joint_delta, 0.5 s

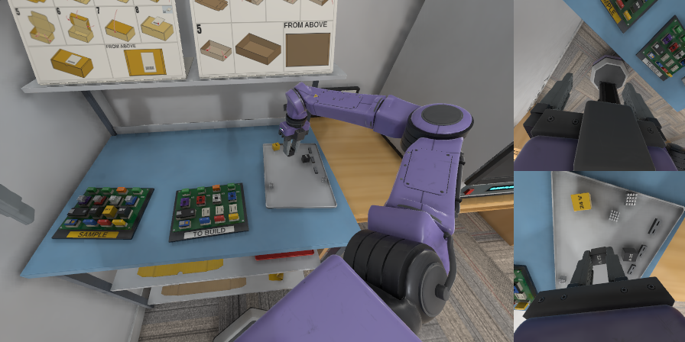R joints 135 70 35 89 77 93 -6, 501 -478 71, 1 0 -100, -19 -98 -1, 27. L joints 153 43 54 100 -8 -118 84, 441 209 309, 0 0 -100, 0 -100 0, 94. Torso joints 656. Base. Head -35 48. Camera 115 -46 571, 55 -39 -74, -58 -82 0

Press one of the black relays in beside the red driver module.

R488415553648534480463473 L500500500501500500500500 B500500500
